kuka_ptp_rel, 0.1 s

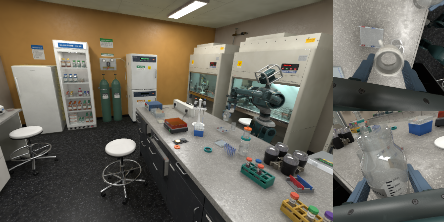R joints 53 46 -88 108 -102 -1 -20, 448 -1 997, 40 88 -24, 91 -42 -1, 69. L joints 110 40 -102 96 -75 90 -20, 478 179 1151, 1 1 -100, -96 -27 -1, 56. Torso joints 497. Base. Camera 1199 1814 1616, 0 -95 -30, -100 -1 4

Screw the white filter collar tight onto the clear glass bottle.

R: GRIP(58.6)
L: PTP_REL {A1 -0.60, A2 -3.59, A3 0.98, A4 -0.93, A5 0.05, A6 0.03, A7 -3.23}
L: GRIP(48.4)
